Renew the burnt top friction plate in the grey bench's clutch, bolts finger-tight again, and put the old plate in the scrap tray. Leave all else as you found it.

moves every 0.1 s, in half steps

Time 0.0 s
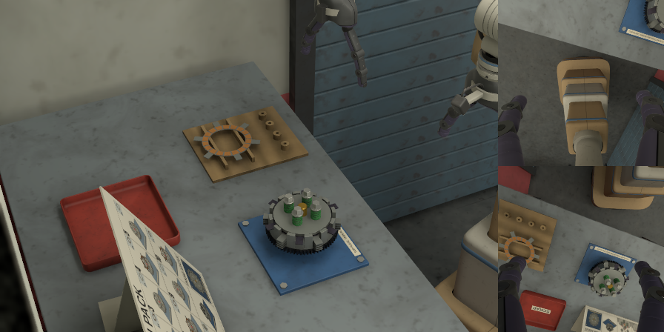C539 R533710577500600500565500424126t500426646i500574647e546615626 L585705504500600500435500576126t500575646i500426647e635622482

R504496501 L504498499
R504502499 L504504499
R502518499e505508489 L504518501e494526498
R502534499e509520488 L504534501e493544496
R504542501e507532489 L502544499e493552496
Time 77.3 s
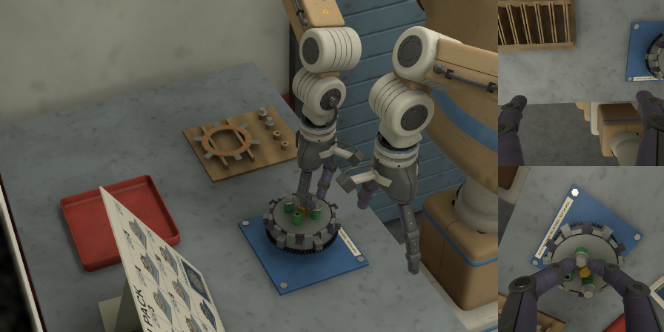C539 R523748526500600501441501419015t500485646i500516647e514656575 L545718474500600500461500592126t500575646i500426647e586634440

R502508502t500506500i500495500
Rt500501499i500495500
Rt500503499i500498500
Rt500508496i500490495
Rt500515493i500482490
Rt500518491i500477487
Ri500477488
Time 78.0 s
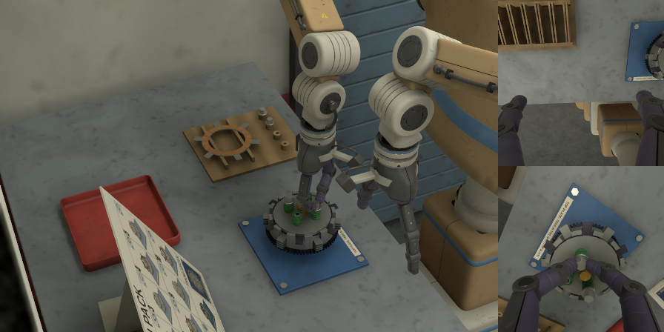C539 R523750527500600501441501419007t500488646i500512646e514657574 L545718474500600500461500592126t500575646i500426647e586634440

R500498504t500517492
hold
hold
R500498504500450500500
R500498504500400500500e510480496
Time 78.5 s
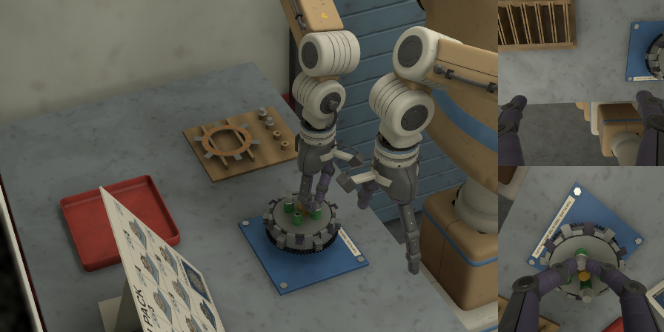C539 R523750527500600500445500416007t500489646i500512646e514657575 L545718473500600500461500592126t500575646i500426647e586634440

R502498504500384500500
R502498504500380500500
R500498504500382500500e514478491
R500498504500380500500
R502498504500382500500
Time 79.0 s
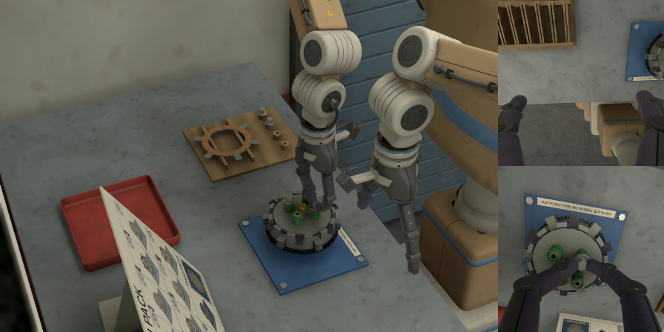C539 R523750527500600500559500420007t500489646i500513646e517650574 L545718473500600500461500592126t500575646i500426647e586634440

R502498504500382500500e518478489
R502498504500380502500
R502498504500380502500
R502498504500382500500
R502498504500382500500e508494494
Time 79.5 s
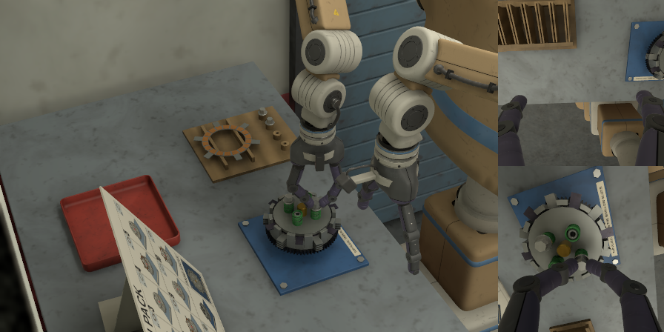C539 R523750527500600500600500507007t500489646i500513646e521645571 L545718473500600500461500592126t500575646i500426647e586634440

R502498504500380500500e498502500
R502498506500380502500
R502498506498382502500e500502500
R500498506498382500500e492508504
R500498506500382500500e496504500
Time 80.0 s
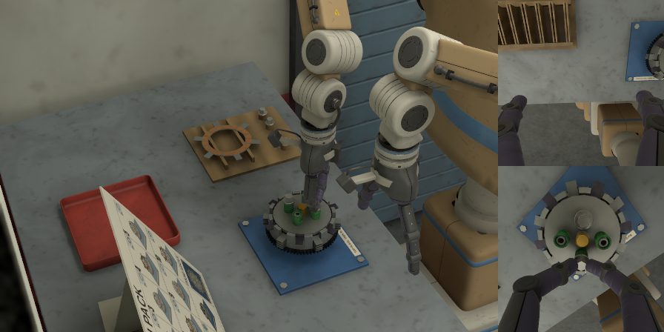C539 R523750526500600500526500597007t500489646i500512646e521645572 L545718473500600500461500592126t500575646i500426647e586634440

R500498506500382500500e500502498
R500498504500384500500e500502500
R500498504498382500500e500502500
R500498504498380500500e498500502
R500498504498382500500t500512495i500481491e498504500
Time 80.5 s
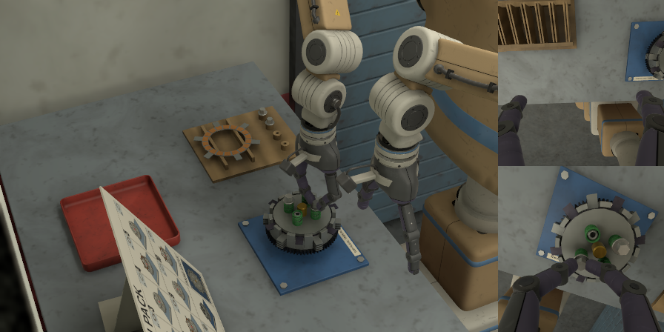C539 R523750527500600500432500574007t500489646i500512646e522644571 L545718473500600500461500592126t500575646i500426647e586634440

R500498504500382500500t500504499i500493498e496506500
R500498504500392500500t500499500i500501500
R500498504498436500500t500497500i500504500
R500498504498476500500t500495499i500506500
R500498502500496500500
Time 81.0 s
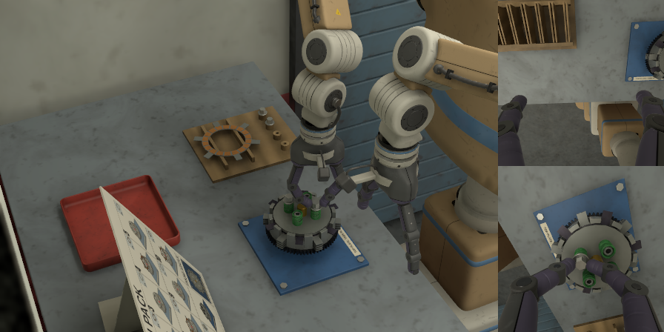C539 R523750527500600500400500497013t500485646i500515646e522644571 L545718473500600500461500592126t500575646i500426647e586634440

Ri500502500
Rt500498500
R504496502500508500500
R502496502500550500500i500501500
R502498504500594500500
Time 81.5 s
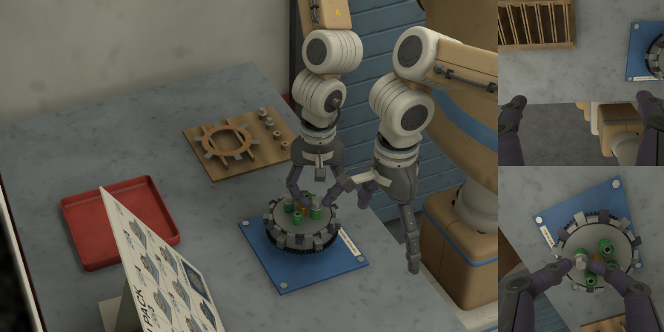C539 R523750527500600500400500505019t500482646i500517646e522644571 L545718473500600500461500592126t500575646i500426647e586634440

R502498504500612500500
R500498502500618500500
R500498502500616500500
R502496502500618502500
R502496502502616502500e490518502
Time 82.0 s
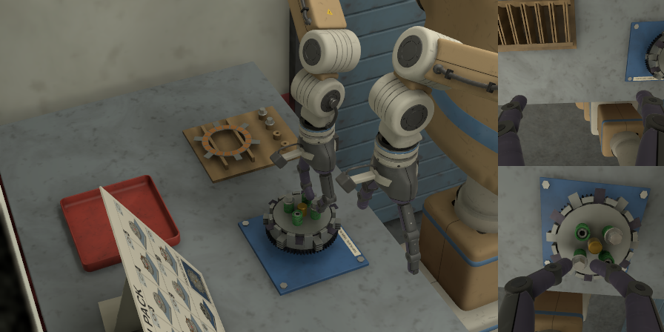C539 R522750527500600500467500594020t500482646i500518646e517651574 L545718474500600500461500592126t500575646i500426647e586634440

R502498502500616500500
R504498502500616500500
R502498502500618500500
R500498502500618500500
R502498504502616500500e494518500
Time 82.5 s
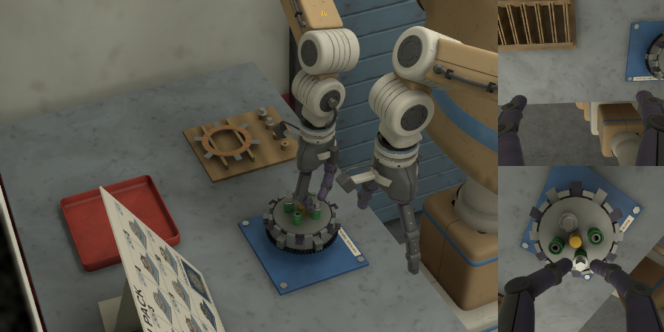C539 R522750527500600499571500571020t500482646i500518646e513657576 L545718474500600500461500592126t500575646i500426647e586634440

R502498502502616500500e500508496
R502498502500616500500e500504498
R502498502500616500500e500502500
R502498502500618500500e502504496
R502498502502616500500e502502496
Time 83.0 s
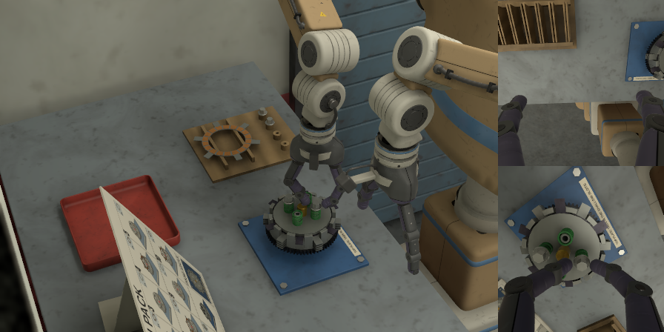C539 R522750527500600500595500468020t500482646i500518646e513658575 L545718474500600500461500592126t500575646i500426647e586634440

R502498502500618500500e502502496
R502496502500618500500e500500500
R502496504500620500500e500500500
R500498504500618500500e500504498
R500498502500618500500t500504500i500495500e500504498
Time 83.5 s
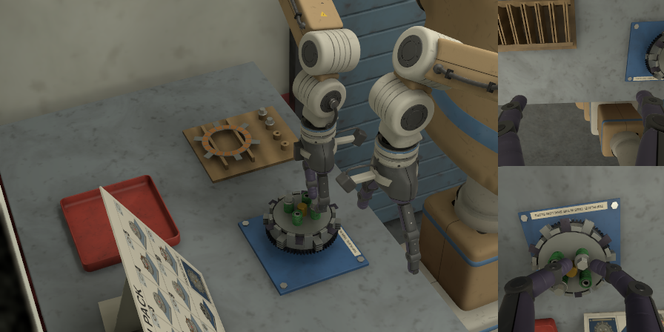C539 R522750527500600500511500401020t500482646i500518646e513658575 L545718474500600500461500592126t500575646i500426647e586634440

R502498502500616500500
R502500502500608500500t500505500e498512498
R502500502500568500500t500504500i500495500
Rt500504500i500495500
R502498502500504500500t500505500i500499500
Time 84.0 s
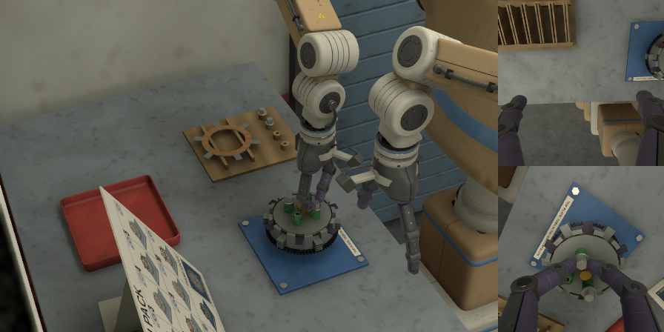C539 R523750527500600500441500419010t500487646i500514647e513660575 L545718474500600500461500592126t500575646i500426647e586634440

Rt500503498i500494497
R502498502500492500500t500509496i500485493
R502498502498450500500t500514492i500476488
R502498502498404500500t500515493e508478498
R502496504500384500500i500476489
